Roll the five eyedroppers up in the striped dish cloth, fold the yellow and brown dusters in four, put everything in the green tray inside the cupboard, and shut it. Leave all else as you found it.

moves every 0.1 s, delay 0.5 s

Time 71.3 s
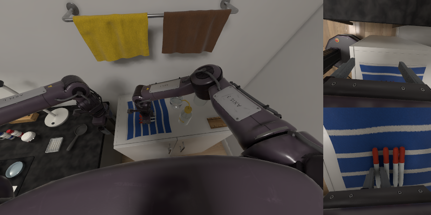C558 R475672330500600500484500599013e536564314 L424645315500600500489500599110e376555264

hold
R503500500
hold
hold
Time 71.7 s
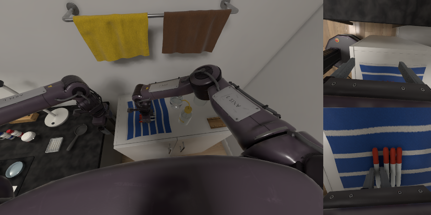C558 R474672331500600500484500599013e536564314 L424645315500600500489500599110e376555264

hold
R501499498500500500505
hold
R501499499
hold
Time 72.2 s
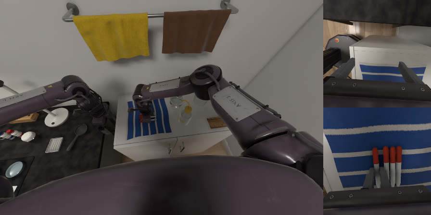C558 R475672332500600500484500599013e536564314 L424645315500600500489500599110e376555264

hold
hold
R501492499
R501484499
R502481499500501500500
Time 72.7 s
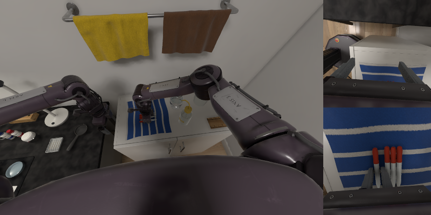C558 R475672332500600500484500599018e536564314 L424645315500600500489500599110e376555264

R503481496500502500500
R508480489500505500500
R515479480500507500500
R523480472500509500500
R529482467500511500500e531491504
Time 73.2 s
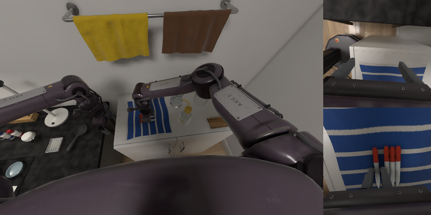C558 R475669332500600500484500599018e537562314 L424645315500600500489500599110e376555264

R534484467500513500500
R536487468499514500500
R538489471499514500500
R540491473500514500500
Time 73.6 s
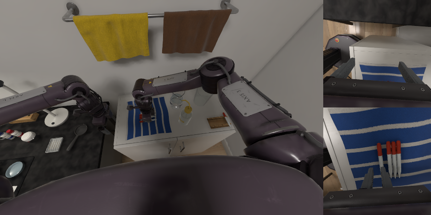C558 R478660327500600500491500600018e544558316 L424645315501600500489500599110e376555264

R543492476500514500500e538495492
R544493479499514500500e538484491
R545494485499515500500e539484487
R545495491500515499500
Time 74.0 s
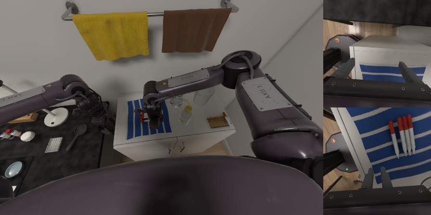C558 R492652313499600500510500600018e560554317 L424644315500600500489500599110e376554264

R544496496500516499500
R543497499500517500500
R543498501500516500500
R544499501500516500500
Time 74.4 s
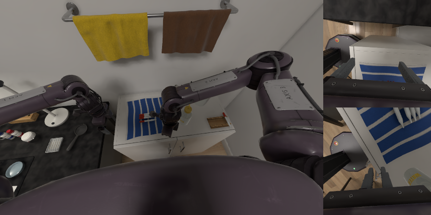C558 R510650303499600500531500595018e577552314 L424645315500600500489500599110e375555264

R543499502500517500500
R543499503500517500500
R544500507500517499500
R545501510500517499500
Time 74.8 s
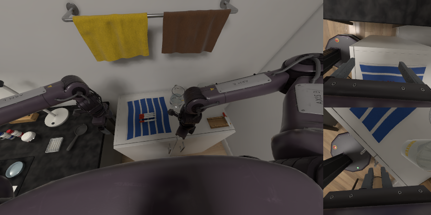C558 R531648301499600501556500583018e601549300 L423645315500600500489500599110e375555264

R544503514500516500500
R543504517500516500500
R543505519500517500500
R543506520500516500500
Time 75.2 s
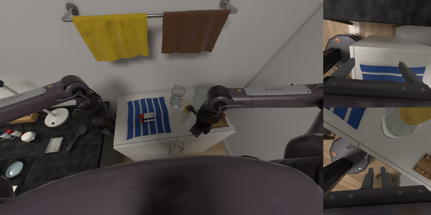C558 R548648302499600501573500568018e614550287 L423645315500600500489500599110e375555264

R542507520500514499500
R541508520500511499500
R541511520500509500500
R540513520501507500500
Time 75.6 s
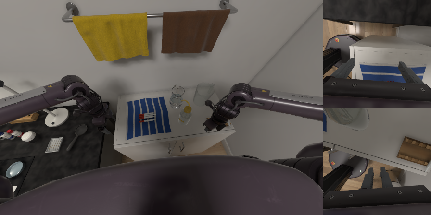C558 R567649308499600500588500547018e623551270 L423645315500600500489500599110e375555264

R536514520501505499500
R532514518500504499500e496500515
R526512516500504500500e495498516
R521510514501504500500
